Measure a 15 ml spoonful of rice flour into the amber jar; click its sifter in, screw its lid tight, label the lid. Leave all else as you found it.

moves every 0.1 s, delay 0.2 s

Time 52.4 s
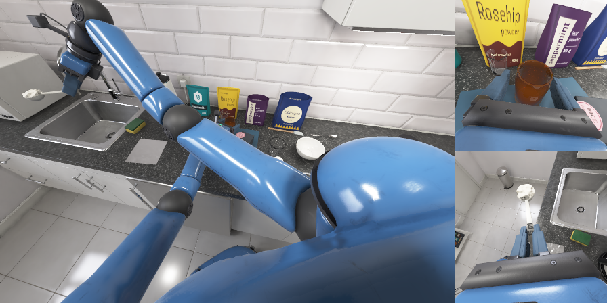C550 R381558359430570485479500598013e472561325 L506636416550534580585500447083e462611291 E471550

hold
L500499500500500500460
L500499499500500500460
L500499499500500500490
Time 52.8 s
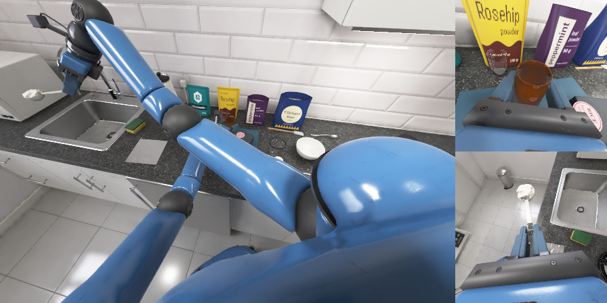C550 R381558359430570485479500598013e472561325 L507636416550534580585500447060e462611291 E471550

L500499500500500500490
L500499500500500500490
hold
hold
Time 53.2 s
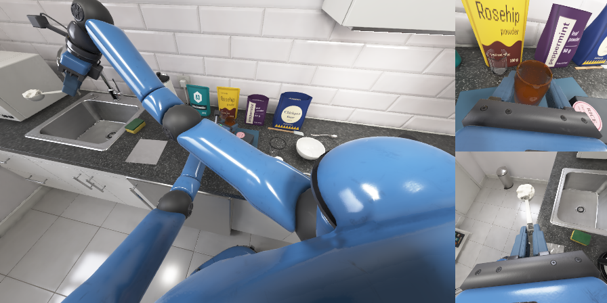C550 R381558359430570485479500598013e472561325 L506636416550534580585500447060e462612291 E471550

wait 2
R499502502500503500500 L500494500
R497506506500507501500 L500488500
R496512511500511502500 L497481498501499499500
R495518518500515502500 L492476496
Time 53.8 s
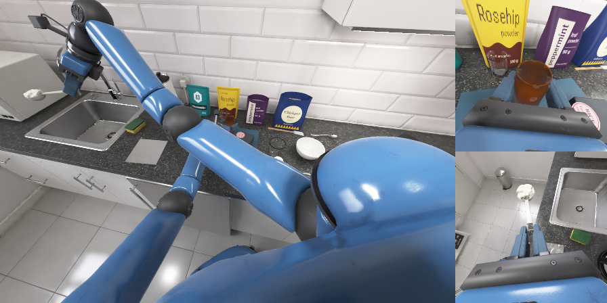C550 R380558360430570487482500598013e472562325 L506634416550534580585500447060e462612291 E471550

R495524525500518503500 L483475492503498498500
R498528530500517503500 L473478488505497497500
R503529534500513502500 L463483484507497496500
R508529535500509502500 L456486483508497496500
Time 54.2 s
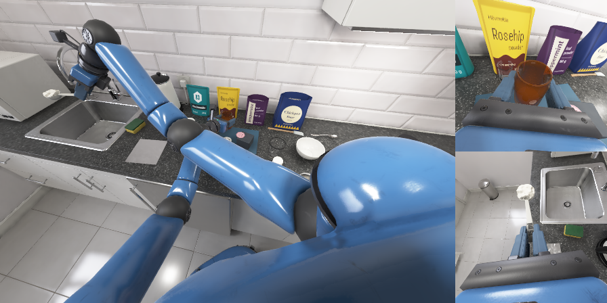C550 R378567369426567504506500600013e472572325 L501625413549530582586500449060e460616288 E471550

R513528534 L453488483509496495500
R518526533501500501500 L452489484510496495500
R523524531501496500500 L451491487510497495500
R527523529500494499500 L450492490510497495500
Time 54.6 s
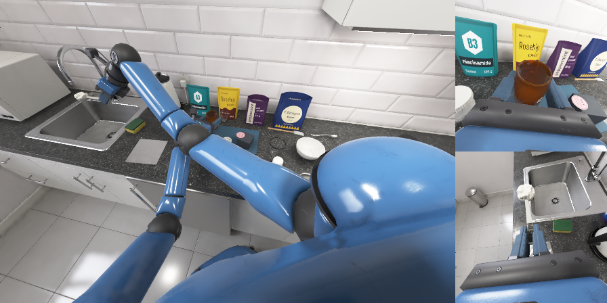C550 R383580384425566512516501599013e477579328 L481619406545517588589500454060e452628279 E471550

R531520526500493498500 L449494493510497495500
R534519522500491498500 L449496497509497496500
R538517518500490498500 L449498501506497497500
R540515516500490497500 L449500505503497498500
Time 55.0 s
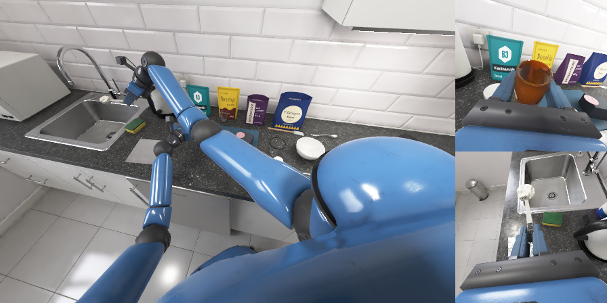C550 R395590397426567505507500600013e485580335 L459616402542500591591500458060e443634272 E471550

R538512512500491497500 L449503509499495500500
R534508508500492498500 L449504511496493502500
R525506504500495498500 L448504510492491503500
R516503501500497499500 L446503508488489504500
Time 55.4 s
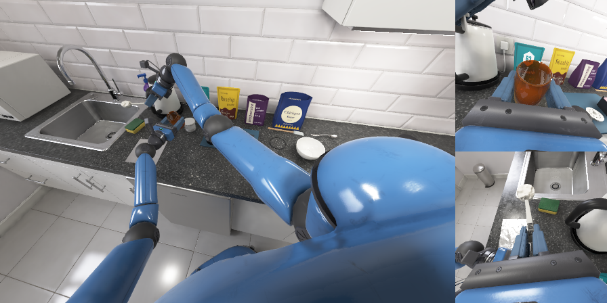C550 R412597403428569495492500600013e493581342 L436616405536497593593500464060e434632273 E471550

R507501500 L445501504486487503500
R502500500500499500500 L446499499485485503500
L451498496486485503500
L456497494487486502500
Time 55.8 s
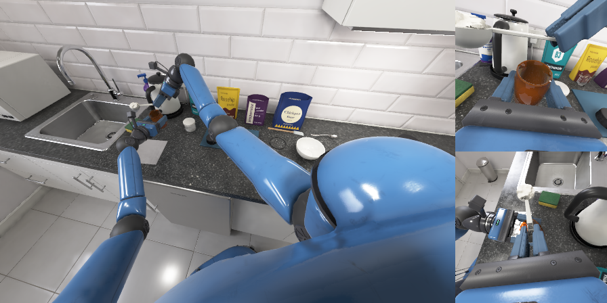C550 R418598404429570492488500599013e497583344 L412618408519516597598499481060e427626277 E471550

L468496494491489501500
L479496496494493500500
L491499498497496500500
L498500499
